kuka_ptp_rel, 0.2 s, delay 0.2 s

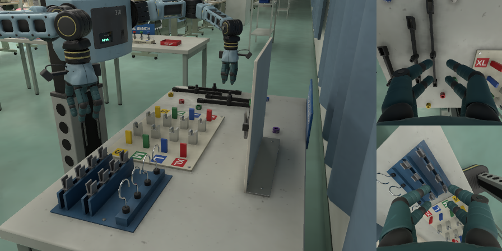R joints 25 96 -22 112 -84 92 43, 383 -434 208, -1 -1 -100, -92 39 0, 31, tips 19 -23 131, 19 24 131, -19 24 131, -19 -24 131. L joints 99 62 -110 98 -87 78 -45, 484 318 123, 0 -1 -100, 18 -98 1, 24, tips 19 21 131, 19 -20 131, -19 -20 131, -19 20 131. Torso joints 728. Base. Camera 1000 -1007 523, -44 80 -40, 88 48 0

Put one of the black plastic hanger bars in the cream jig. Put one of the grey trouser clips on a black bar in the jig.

R: PTP_REL {A1 4.49, A2 -8.56, A3 -4.73, A4 -1.87, A5 -6.28, A6 2.98, A7 -5.28}
R: GRIP(32.0)
L: PTP_REL {A1 -1.60, A2 -0.66, A3 -0.38, A4 -1.15, A5 -0.48, A6 -1.78, A7 -0.29}
L: GRIP(26.0)
